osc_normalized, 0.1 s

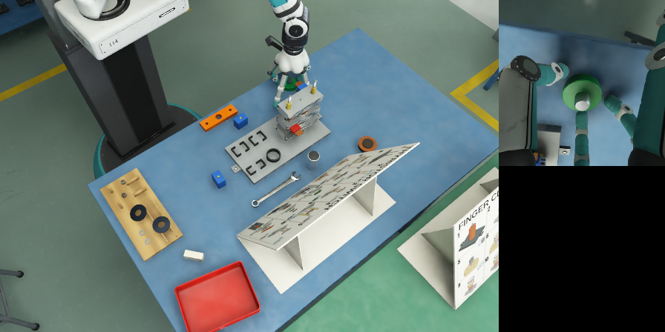R 467 366 17, 1 0 -100, 77 64 1, 62, tips 0 -39 146, 112 -36 130, 23 32 147, -23 32 147, -109 -35 133. Base. Camera 1035 -326 1025, -36 33 -87, 67 74 0

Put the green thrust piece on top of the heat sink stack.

[0.001, 0.002, -0.001, 0.000, 0.000, 0.000, 0.31, 0.000, 0.025, 0.000, 0.000, 0.000, 0.000, -0.006, -0.019, 0.000, 0.013, -0.013, 0.000, 0.000, 0.000, 0.000, 0.000, 0.000, 0.000]
